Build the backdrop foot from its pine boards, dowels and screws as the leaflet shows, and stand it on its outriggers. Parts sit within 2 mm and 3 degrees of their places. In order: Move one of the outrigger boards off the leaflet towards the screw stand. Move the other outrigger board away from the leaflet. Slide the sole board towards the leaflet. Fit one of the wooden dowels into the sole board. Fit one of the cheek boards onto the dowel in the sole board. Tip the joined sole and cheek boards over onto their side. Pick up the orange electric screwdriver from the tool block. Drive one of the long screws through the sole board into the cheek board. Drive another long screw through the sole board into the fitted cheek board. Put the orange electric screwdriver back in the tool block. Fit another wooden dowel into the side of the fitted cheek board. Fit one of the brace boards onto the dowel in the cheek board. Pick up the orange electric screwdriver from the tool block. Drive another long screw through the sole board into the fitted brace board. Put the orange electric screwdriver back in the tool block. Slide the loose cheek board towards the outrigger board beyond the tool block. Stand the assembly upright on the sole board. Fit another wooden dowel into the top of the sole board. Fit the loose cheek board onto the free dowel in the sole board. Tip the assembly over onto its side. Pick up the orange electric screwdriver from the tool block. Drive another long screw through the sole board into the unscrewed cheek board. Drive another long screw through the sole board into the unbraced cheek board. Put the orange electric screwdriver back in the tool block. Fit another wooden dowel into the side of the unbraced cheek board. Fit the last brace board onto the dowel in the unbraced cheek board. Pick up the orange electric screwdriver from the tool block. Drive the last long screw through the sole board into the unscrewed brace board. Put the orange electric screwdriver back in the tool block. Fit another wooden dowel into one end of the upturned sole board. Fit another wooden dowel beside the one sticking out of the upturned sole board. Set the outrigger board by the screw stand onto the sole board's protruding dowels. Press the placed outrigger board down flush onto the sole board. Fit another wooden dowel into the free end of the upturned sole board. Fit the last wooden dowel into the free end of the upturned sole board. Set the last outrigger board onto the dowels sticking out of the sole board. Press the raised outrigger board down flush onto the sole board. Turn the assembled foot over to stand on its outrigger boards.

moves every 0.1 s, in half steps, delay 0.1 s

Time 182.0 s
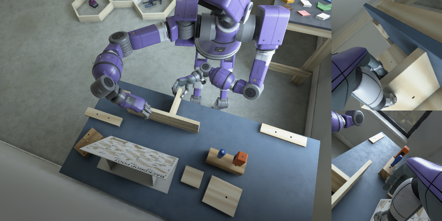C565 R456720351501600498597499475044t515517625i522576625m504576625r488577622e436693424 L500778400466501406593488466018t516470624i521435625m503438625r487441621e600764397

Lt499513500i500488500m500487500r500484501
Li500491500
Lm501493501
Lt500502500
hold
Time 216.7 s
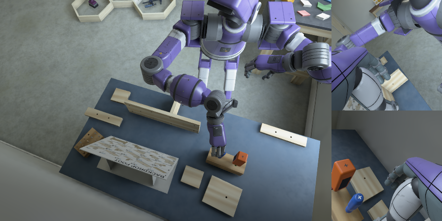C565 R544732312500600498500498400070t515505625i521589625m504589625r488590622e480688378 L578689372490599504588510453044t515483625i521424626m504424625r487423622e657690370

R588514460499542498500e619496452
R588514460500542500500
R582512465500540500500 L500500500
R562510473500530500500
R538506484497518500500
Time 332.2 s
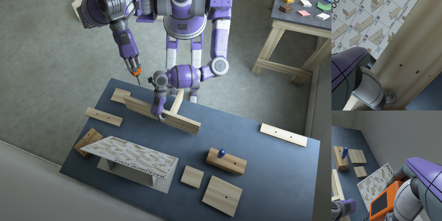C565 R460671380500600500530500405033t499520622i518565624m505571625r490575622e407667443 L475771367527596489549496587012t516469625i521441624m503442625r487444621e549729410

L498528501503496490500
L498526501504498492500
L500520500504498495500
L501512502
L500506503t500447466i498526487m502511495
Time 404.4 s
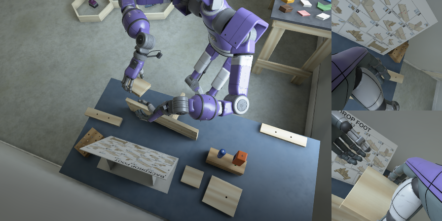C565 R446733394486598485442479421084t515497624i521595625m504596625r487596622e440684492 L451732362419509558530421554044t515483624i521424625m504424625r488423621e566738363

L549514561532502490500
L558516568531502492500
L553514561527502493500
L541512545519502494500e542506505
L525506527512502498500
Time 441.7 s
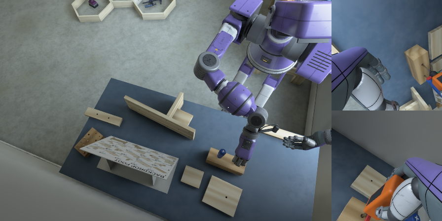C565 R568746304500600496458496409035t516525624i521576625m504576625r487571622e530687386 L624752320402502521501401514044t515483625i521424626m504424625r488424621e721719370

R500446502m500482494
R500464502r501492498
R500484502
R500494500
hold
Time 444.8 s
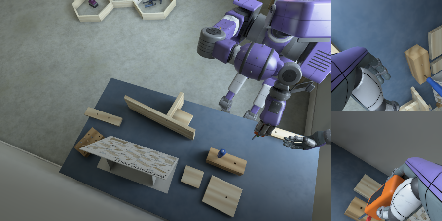C565 R583704324499600496458496409035t515526624i521576625m504577625r487571622e532663392 L624752320402502521501401514044t515483625i521424626m504424625r488424621e721718370

hold
hold
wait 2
B500498501
B500495503
B500492504
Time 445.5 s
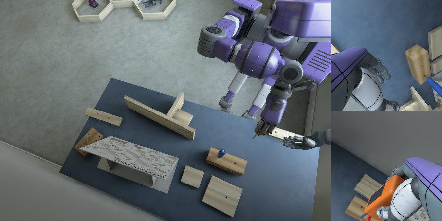C565 R583703324499600496458496409035t515526624i521576625m504577625r487571622e532662393 L624752320402502521501401514044t515483625i521424626m504424625r488424621e721718370

B499490504
B499489504
B500487505
B500485507
B499483508
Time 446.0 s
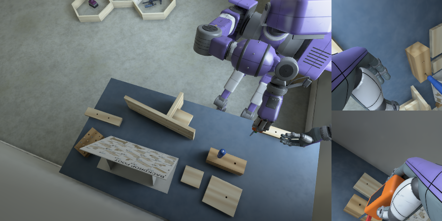C565 R580703328499600496460496408035t515526624i521576625m504577625r487571622e527662395 L621752325402502519501401514044t515483625i521424626m504424625r488424621e717718377

B499481508
B500480509
B500478510
B499476510
B499474511
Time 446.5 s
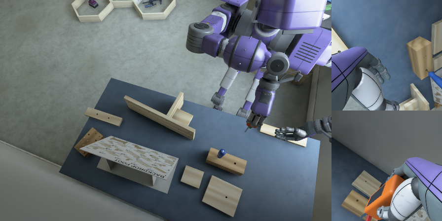C565 R575704333499600496463496407035t515526624i521576625m504577625r487571622e520662399 L615752332401502515500401514044t515483625i521424626m504424625r488424621e710718388

B499473512
B499472512
B499470513
B499468514
B499467514
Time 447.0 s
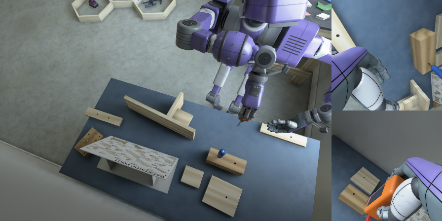C565 R567703341500600496468496405035t515526624i521576625m504577625r487571622e509662404 L608752342401502510499401514044t515483625i521424626m504424625r488424621e699718402

B500466514
B500466515
B499464516
B499464516
B499463516
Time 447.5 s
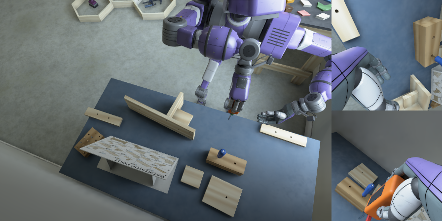C565 R557703350500600496474496404035t515526624i521576625m504577625r487571622e495662409 L598752353400502505499401514044t515483625i521424626m504424625r488424621e685718419

B499462516
B499461517
B499461517
B499461517
B499460517
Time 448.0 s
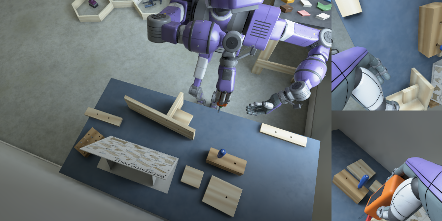C565 R546703359500600496480496402035t515526624i521576625m504577625r487571622e480662414 L586752365400502498498401514044t515483625i521424626m504424625r488424621e669718436

B499459517
B499459517
B499460518
B500460518
B500460518
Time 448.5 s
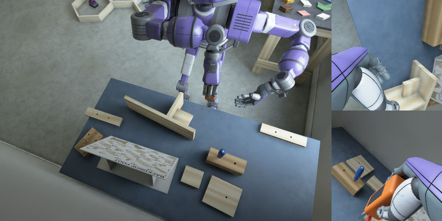C565 R534703367500600496486496401035t515526624i521576625m504577625r487571622e467662418 L574752375400502492497401514044t515483625i521424626m504424625r488424621e655718449

B499461517
B499462516
B499463516
B499463516
B499463516
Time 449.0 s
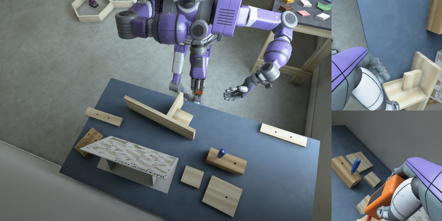C565 R521703375500600496493496400035t515526624i521576625m504577625r487571622e449662421 L560752386401502485496401513044t515483625i521424626m504424625r488424621e633718467

B499464515
B499465515
B499467515
B499467514
B499468514
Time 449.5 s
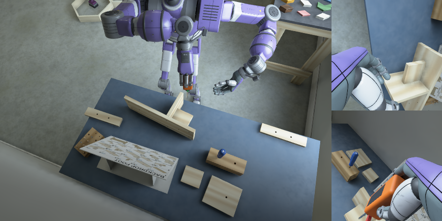C565 R509703381501600496499496400035t515526624i521576625m504577625r487571622e434662423 L548752394402502479495401513044t515483625i521424626m504424625r488424621e616718480

B500471513
B500472512
B499473512
B499475511
B499476510
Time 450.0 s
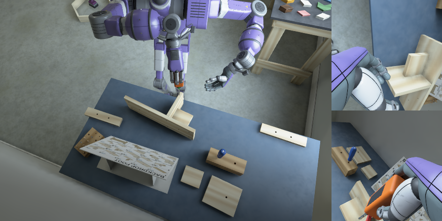C565 R499703385501600496503496400035t515526624i521576625m504577625r487571622e423662423 L537752400403502475494401513044t515483625i521424626m504424625r488424621e602718489

B499478509
B499479509
B500481508
B500483508
B500485507
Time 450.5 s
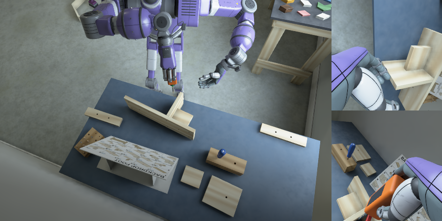C565 R492703388501600496507496400035t515526624i521576625m504577625r487571622e415662424 L530752404404502472494401513044t515483625i521424626m504424625r488424621e591718495

B499487506
B499489504
B500491503
B500493503
B500495503
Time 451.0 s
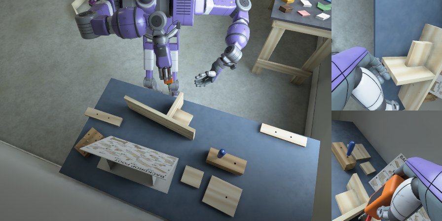C565 R489703390501600496508496400035t515526624i521576625m504577625r487571622e410662424 L526752406405502470494401513044t515483625i521424626m504424625r488424621e586718498

hold
hold
hold
hold
hold
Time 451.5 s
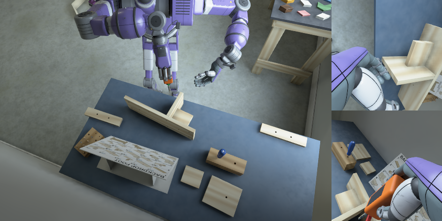C565 R489703390501600496509496400035t515526624i521576625m504577625r487571622e410662424 L526752406405502470494401513044t515483625i521424626m504424625r488424621e585718498

hold
E490498
E465492
E432483
E400475
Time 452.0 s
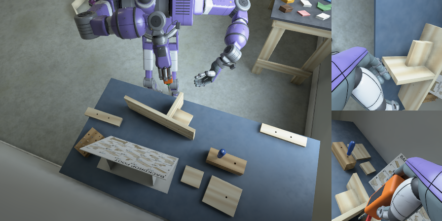C565 R489703390501600496509496400035t515526624i521576625m504577625r487571622e410662424 L525752407405502470494401513044t515483625i521424626m504424625r488424621e585718498

E376469
E365466
E369467
E387472
E416479
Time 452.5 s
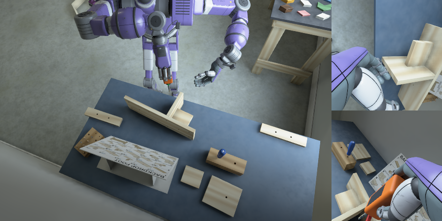C565 R488703390501600496509496400035t515526624i521576625m504577625r487571622e410662424 L525752407405502470494401513044t515483625i521424626m504424625r488424621e585718498

hold
hold
hold
hold
hold
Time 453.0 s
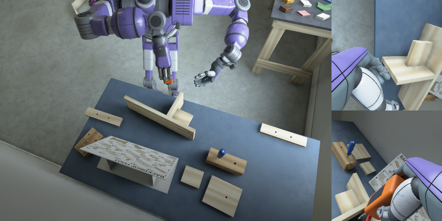C565 R489703390501600496509496400035t515526624i521576625m504577625r487571622e410662424 L525752407405502470494401513044t515483625i521424626m504424625r488424621e585718498

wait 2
R485500497
R467504493500502500500
R440508487500504500500
R421510485500504500500
R405510482500504500500e417512516
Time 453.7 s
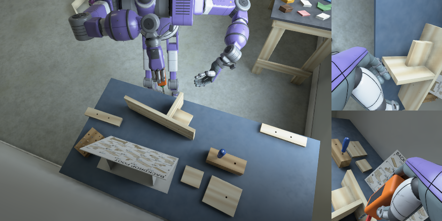C565 R479705388501600496507496400035t515526624i521576625m504577625r487571622e404664424 L526752407405502470494401513044t515483625i521424626m504424625r488424621e585718498

R405512482500504500500e416514522
R402512481500506500500e420520524
R405512482501506502500e420522529
R405512482501504502500e427518534
R402514479501504502500
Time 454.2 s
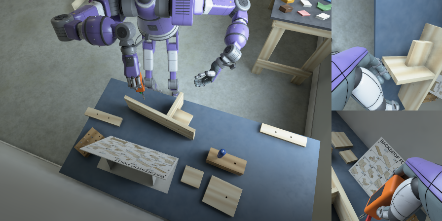C565 R450709382501600496502496400035t515526624i521576625m504577625r487571622e377670432 L525752406405502470494401513044t515483625i521424626m504424625r488424621e585718498

R405514477500506500500
R409514473500506500500
R411518467500506500500
R412522462500506500500e458522532
R411522460500506500500e463518532
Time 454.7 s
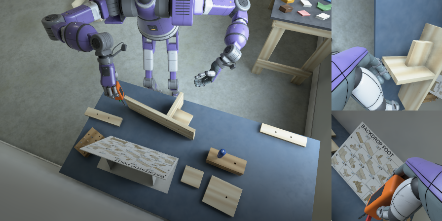C565 R427714375501600497497497400035t515526624i521576625m504577625r487571622e364677440 L525752407405502470494401513044t515483625i521424626m504424625r488424621e585718498

R413522459501506502500
R415522458498508501500
R415524458498508501500
R413522459500506500500
R416522460500506500500
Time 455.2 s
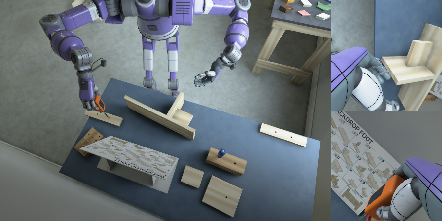C565 R403721364500600497491497400035t515526624i521576625m504577625r487571622e356683447 L525752407405502470494401513044t515483625i521424626m504424625r488424621e585718498

R412522457498506501500e492512507
R417522457498506501500e496508505
R427524451500508500500e508508489
R445528442500508500500
R464536431498510501500
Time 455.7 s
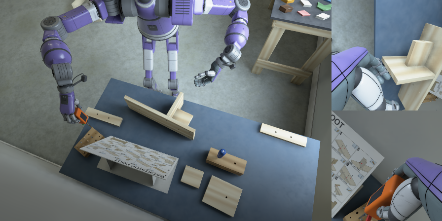C565 R379729349501600498484498401035t515526624i521576625m504577625r487571622e356687445 L525752407405502470494401513044t515483625i521424626m504424625r488424621e585718498

R479538429498510501500
R489542444498508501500
R496544461498506501500
R500542479
R503534494
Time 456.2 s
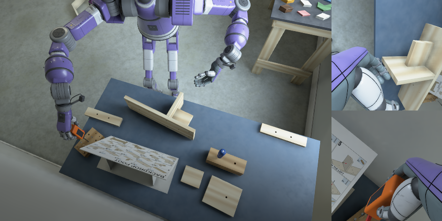C565 R375741336500600497478497403035t515526624i521576625m504577625r487571622e365693435 L525752406405502470494401513044t515483625i521424626m504424625r488424621e585718498

R502522499
R501512502
hold
hold
hold
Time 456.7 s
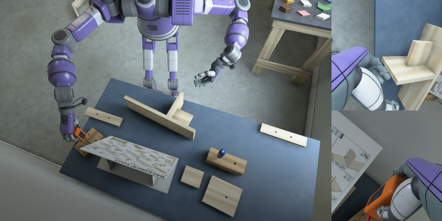C565 R375745336500600497478497403035t515526624i521576625m504577625r487571622e365695435 L525752407405502470494401513044t515483625i521424626m504424625r488424621e585718498

hold
R502498499
R503500498
hold
R503500501
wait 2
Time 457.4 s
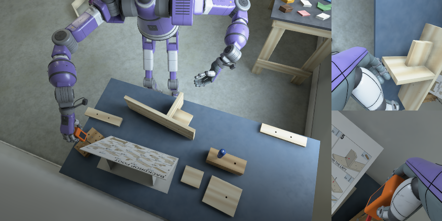C565 R376745336500600497478497403035t515526624i521576625m504577625r487571622e366695435 L525752407405502470494401513044t515483625i521424626m504424625r488424621e585718498

hold
R500500500
R500504500
R500508500
R498510501
R498512501
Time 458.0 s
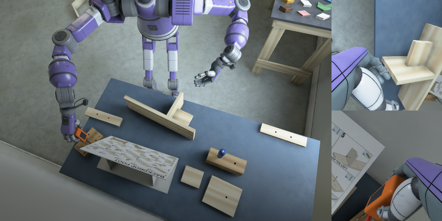C565 R375747336500600497478497403035t515526624i521576625m504577625r487571622e366696435 L525752407405502470494401513044t515483625i521424626m504424625r488424621e585718498

R500510500
hold
R498506501r500501499
R498494501r500502499
R500476500e500482500
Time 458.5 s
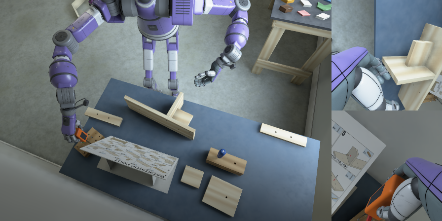C565 R375748336500600497478497403035t515526624i521576625m504577625r487572622e366697435 L525752407405502470494401513044t515483625i521424626m504424625r488424621e585718498

R500460500r501499499
R501452502r501497499
R500452500r502496500
R500450500
R500462500
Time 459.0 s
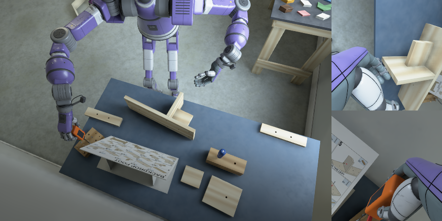C565 R375737336500600497478497403035t514526624i521576625m504577625r487573621e366691435 L525752407405502470494401513044t515483625i521424626m504424625r488424621e585718498

R500474500r499497500
R500484500r499496500
Rr499495500
Rr500494499
Rr501494499
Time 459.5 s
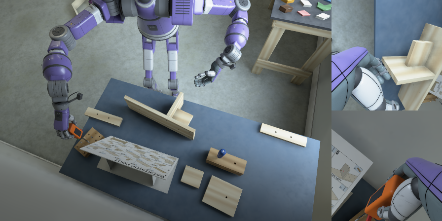C565 R375733336500600497478497403035t514526624i521576625m504577625r486572622e366690435 L525752407405502470494401513044t515483625i521424626m504424625r488424621e585718498

R498498501r502494498
R488490502
R472480504
R448466506r501501500
R427454509r502502500
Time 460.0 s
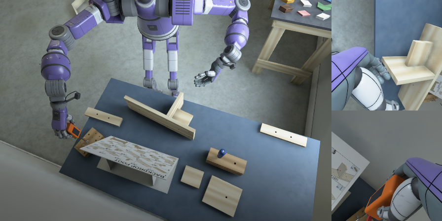C565 R371730336500600497478497403035t514526624i521576625m504577625r487571622e365689436 L525752406405502470494401513044t515483625i521424626m504424625r488424621e585718498

R421448510
R423452511
R442462507r501497499
R462474505r501495499
R483486503
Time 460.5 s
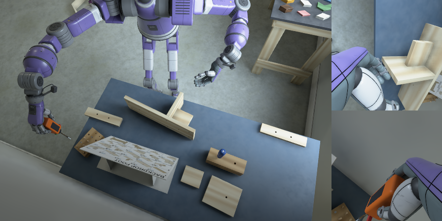C565 R353719338500600497478497403035t514526624i521576625m504577625r488574622e365685437 L525752407405502470494401513044t515483625i521424626m504424625r488424621e585718498

hold
Rr499498500
R500498500r499497500
Rr499496500
Rr500495500
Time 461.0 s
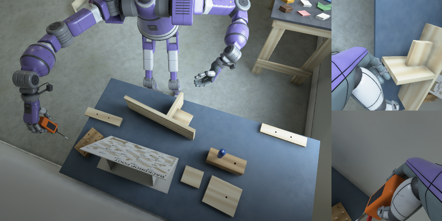C565 R350718339500600497478497403035t514526624i521576625m504577625r486573622e365685436 L525752407405502470494401513044t515483625i521424626m504424625r488424621e585718498

Rr501494499 B497505500
Rr502494499 B493513499
B489521498
B486526498
Rr501500499 B485528499
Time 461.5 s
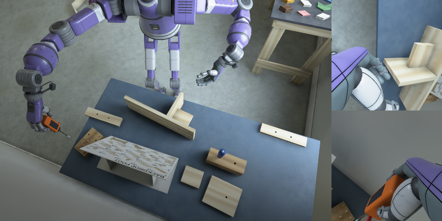C565 R355718341500600497477497403035t514526624i521576625m504577625r486572622e370685439 L530752408405502470494401513044t515483625i521424626m504424625r488424621e591718500

Rr501501499 B486526499
Rr502500498 B489522498
B493515499
Rr502497499 B497506500
Rr501495500
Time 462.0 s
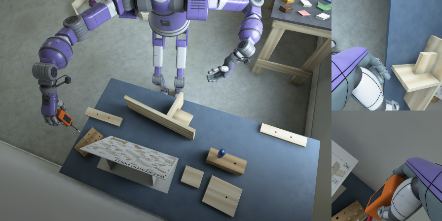C565 R369717347500600497477497403035t514526624i521576625m504577625r487574621e383685444 L544752413404502470494401513044t515483625i521424626m504424625r488424621e604718504

hold
hold
hold
hold
hold
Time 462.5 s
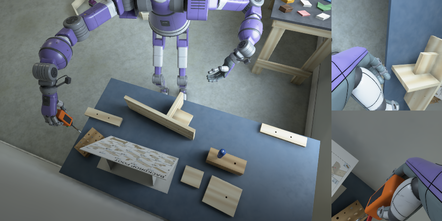C565 R368718347500600497477497403035t514526624i521576625m504577625r488573621e383685444 L544752413405502470494401513044t515483625i521424626m504424625r488424621e604718504

hold
L500514491497502499500
L500530479495506496500
L498550464491512492500
L494568453487516489500
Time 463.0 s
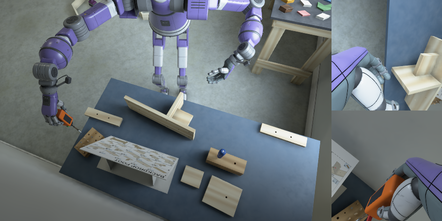C565 R368718347500600497477497403035t514526624i521576625m504577625r488573621e383685444 L543755411404503472493401515044t515483625i521424626m504424625r488424621e605718501

L496572452487516489500
L499568454487514489500
L498562455486514487500
L490556453483518487500
L474536455479522484500
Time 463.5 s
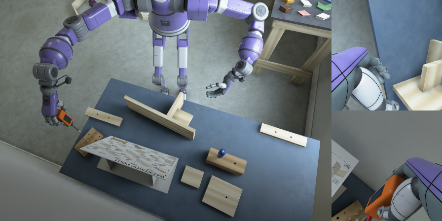C565 R368718347500600497477497403035t514526624i521576625m504577625r487573621e383685444 L542775398401510488486406530044t515483625i521424626m504424625r488424621e603723479

L450498464478526481500
L434462473474530478500
L425440478474532478500
L423434482474532478500
L421430483472534479500
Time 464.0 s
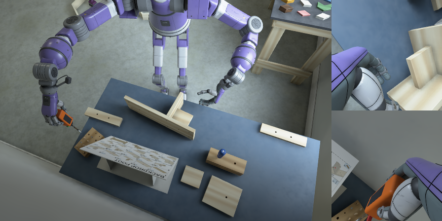C565 R368718347500600497477497403035t514526624i521576625m504577625r488573621e383685444 L526770390405528511482419555044t515483625i521424626m504424625r488423621e598728466

L419430484472534479500
L418430482471534477500
L419432484472534479500
L419430484472534479500
L418430485472534479500
